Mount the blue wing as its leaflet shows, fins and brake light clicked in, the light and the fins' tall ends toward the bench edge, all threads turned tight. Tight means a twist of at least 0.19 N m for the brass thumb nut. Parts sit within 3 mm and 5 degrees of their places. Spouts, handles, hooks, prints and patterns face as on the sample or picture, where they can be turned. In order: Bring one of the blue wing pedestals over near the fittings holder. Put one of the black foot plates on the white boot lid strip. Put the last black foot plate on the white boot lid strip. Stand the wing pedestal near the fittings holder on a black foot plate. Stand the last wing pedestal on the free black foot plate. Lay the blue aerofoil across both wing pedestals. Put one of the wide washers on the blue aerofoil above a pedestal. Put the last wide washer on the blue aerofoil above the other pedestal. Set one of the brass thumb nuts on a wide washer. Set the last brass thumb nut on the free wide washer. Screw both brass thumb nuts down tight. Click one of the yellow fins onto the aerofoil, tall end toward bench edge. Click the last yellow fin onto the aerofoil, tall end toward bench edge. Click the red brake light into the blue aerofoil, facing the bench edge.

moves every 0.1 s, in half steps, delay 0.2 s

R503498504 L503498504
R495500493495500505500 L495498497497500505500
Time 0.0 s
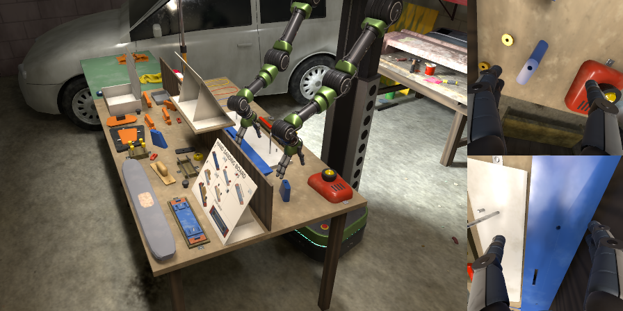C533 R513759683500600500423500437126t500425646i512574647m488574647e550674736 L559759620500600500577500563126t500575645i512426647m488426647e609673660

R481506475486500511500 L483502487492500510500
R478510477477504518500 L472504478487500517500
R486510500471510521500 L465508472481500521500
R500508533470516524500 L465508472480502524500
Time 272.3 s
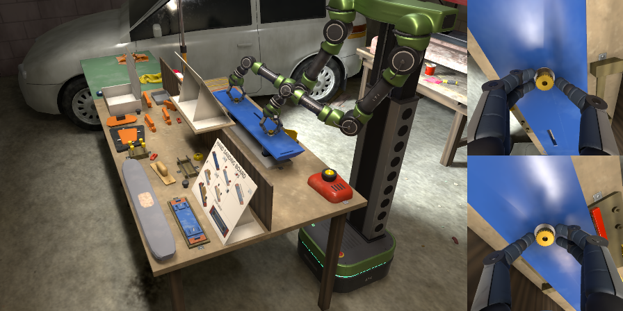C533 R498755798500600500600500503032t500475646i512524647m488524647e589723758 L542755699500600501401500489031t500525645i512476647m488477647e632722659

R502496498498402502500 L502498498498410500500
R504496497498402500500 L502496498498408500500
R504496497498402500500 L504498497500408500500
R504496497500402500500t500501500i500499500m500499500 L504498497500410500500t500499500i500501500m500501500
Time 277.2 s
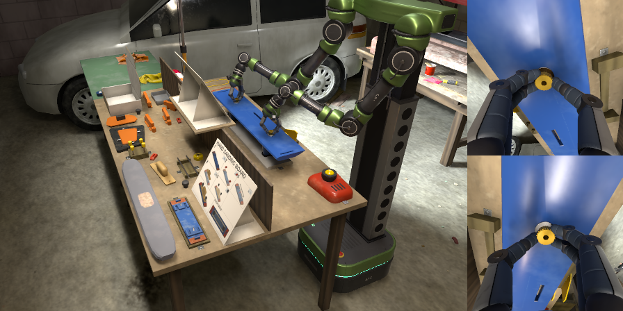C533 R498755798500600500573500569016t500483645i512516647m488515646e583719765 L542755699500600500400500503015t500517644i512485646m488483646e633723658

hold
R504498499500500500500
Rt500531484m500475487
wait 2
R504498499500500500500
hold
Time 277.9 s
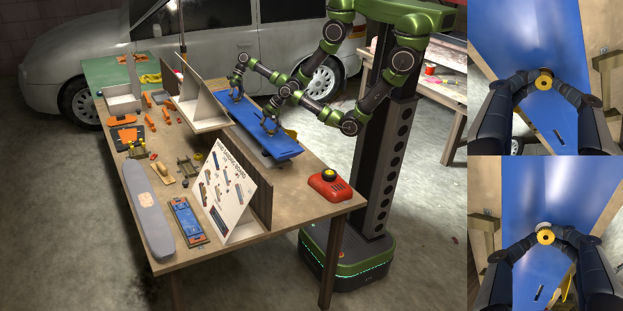C533 R498755798500600500572500569015t500482645i512516647m488514646e583719765 L542755699500600500400500505015t500517644i512485646m488483646e633723658

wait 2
Rt500523490i500481492m500482492 Lt500478490i500518492m500518492
Rt500507498i500494498m500495498 Lt500493498i500506498m500506498
Rt500499500i500501500m500501500 Lt500501500i500499500m500499500
Rt500498500i500502500m500502500 Lt500502500i500498500m500498500
Rt500497500i500503500m500503500 L504498499t500502499i500497500m500497500
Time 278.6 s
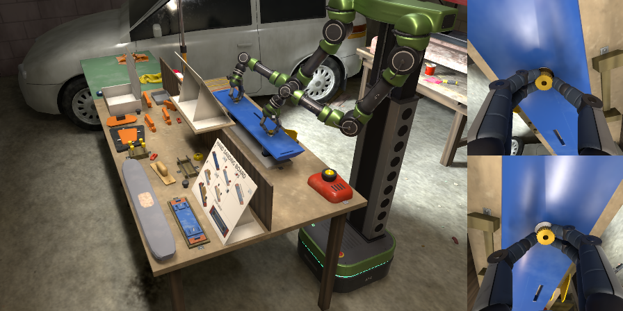C533 R499755798500600500572500570016t500482645i512517647m488515646e582719765 L542755699500600500400500505016t500518645i512485646m488483646e633723658

R502498500t500497500i500504500m500504500 Lt500502499i500497500m500497500
Rm500503500
hold
Rm500503500
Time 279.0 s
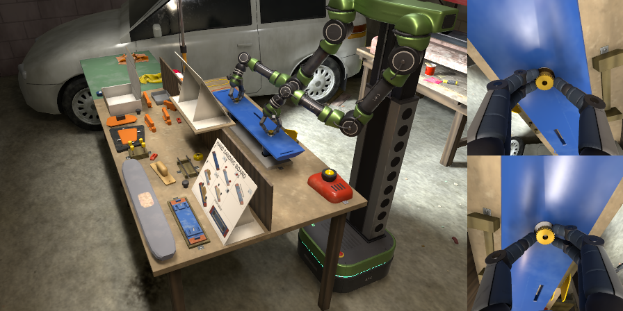C533 R499755798500600500572500569023t500478645i512520647m488518646e583719765 L542755699500600500400500506023t500521645i512482646m488480646e633723658

hold
R502492498 L502494500
R502476500500502500500 L502478500
R502458502t500499500 L502460500
R502442502 L504444499t500500501i500498500
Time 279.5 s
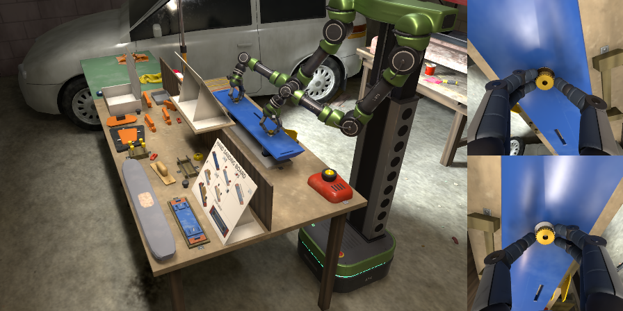C533 R499755798500600500572500569027t500477645i512522647m488522646e582719765 L542754699500600500400500506025t500522644i512480647m488479646e633723658

R502440500 L504442497t500501501m500499500
R502454500 L504456497i500498500
hold
Lt500501500i500499500
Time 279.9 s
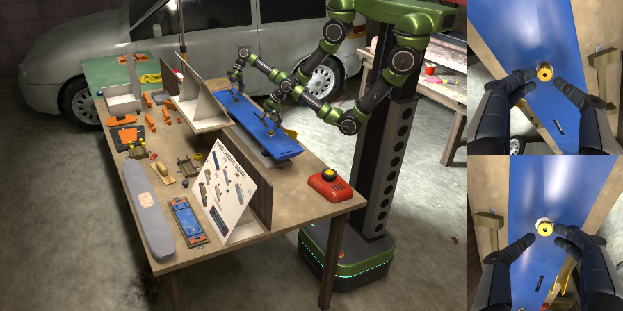C533 R498747798500600500573500569028t500476645i512522647m488522646e581718766 L542747699500600500400500506027t500522645i512479647m488478646e631722659

hold
hold
R504496497 L504496499
R504490497e500492500 L504490499e498490502
R504478497e500480500 L504478499e498478502
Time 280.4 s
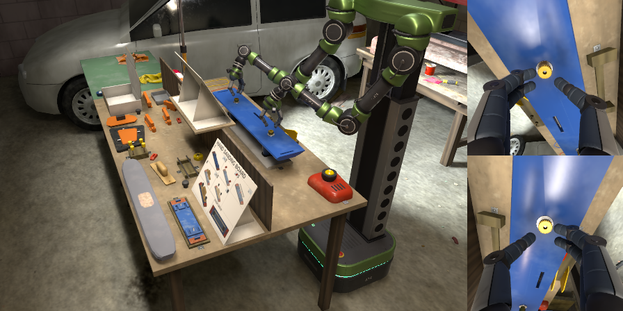C533 R498745798500600500573500569028t500476645i512522647m488522646e580717766 L542745699500600500400500506028t500523645i512478647m488478647e630721659

R504462499e500462500 L502462500e498462502
R504446499e498450502 L502448500e496450503
R504432499e496442503 L502434500e494442503
R502430500e496440503 L504432499e494440503
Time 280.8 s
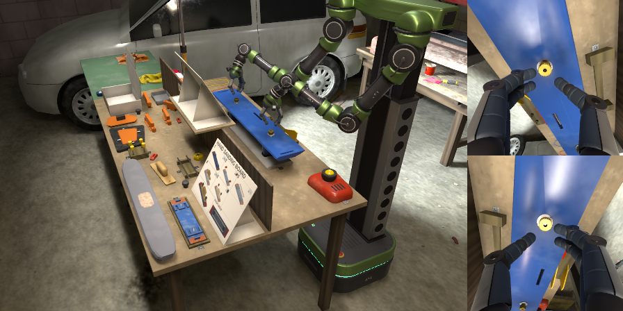C533 R498741798500600500573500569028t500476645i512522647m488522646e580715766 L542741699500600500400500506028t500523645i512478647m488478647e630719659

R502434500e496440503 L504434499e496440503
R502438500e498442500 L504440499e498442502
R504440497e498444500 L502442498e498442500
R504442497e500444500 L502442498e498444500
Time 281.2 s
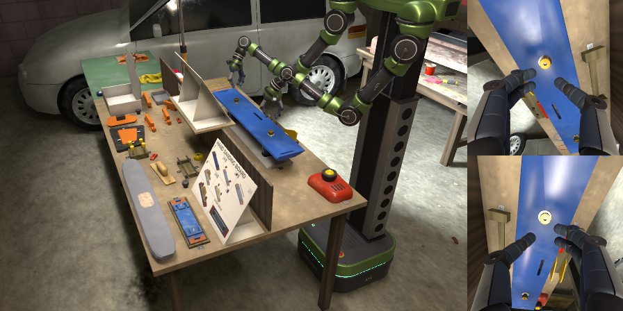C533 R498731798500600500573500569028t500476645i512522647m488522646e580705767 L542731699500600500400500506028t500523645i512478647m488478647e630710659

R504442497e500444500 L502442498e498444500
R504444499e500444500 L504444499e498444500
R502446500e500444500 L504446499e500444500
R502444500e500444500 L504444499e498444502
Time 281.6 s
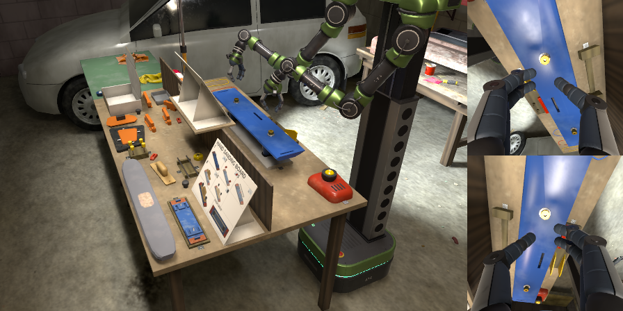C533 R498722798500600500573500569028t500476645i512522647m488522646e580697767 L542721699500600500400500506028t500523645i512478647m488478647e630701659

R502444500e498444500 L504444499e498444500
R504442499e500444500 L502444500e498444500
R504450499e502446500 L502450500e500444500
R504462499e504452497 L502464500e502452500
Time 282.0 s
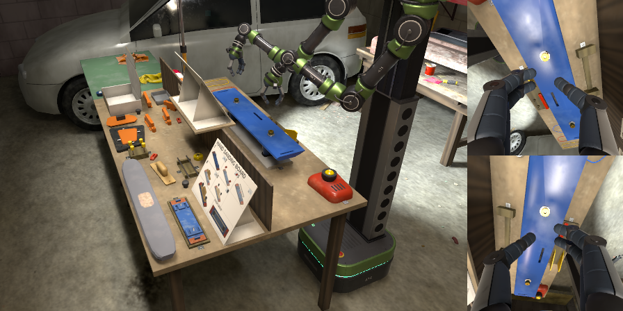C533 R498713798500600500573500569028t500476645i512522647m488522646e580688767 L542713699500600500400500506028t500523645i512478647m488478647e630692659

L504480497
hold
L504496497
R502494498
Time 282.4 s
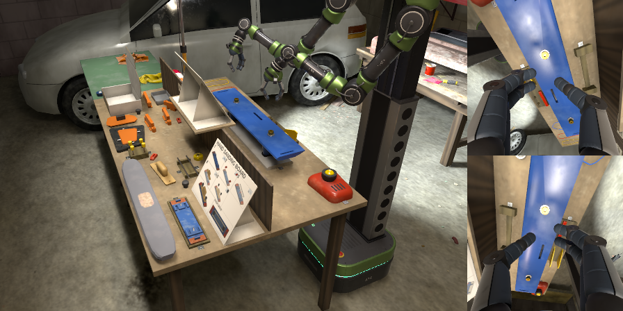C533 R499708798500600500573500569028t500476645i512522647m488522646e580680766 L542707699500600500400500506028t500523645i512478647m488478647e630684659

hold
hold
hold
B500498500
R504498499 B500493500
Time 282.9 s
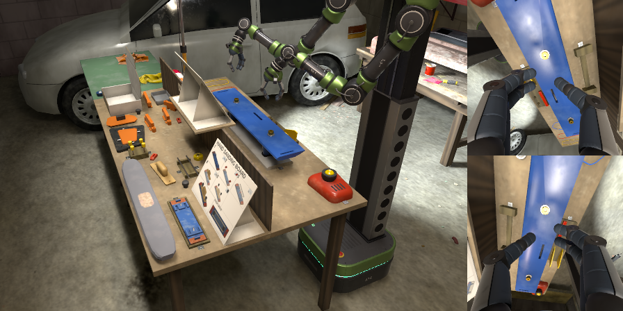C533 R498707798500600500573500569028t500476645i512522647m488522646e580680766 L542707699500600500400500506028t500523645i512478647m488478647e630684659

B501487500
B501480500
B502473500
B502466500
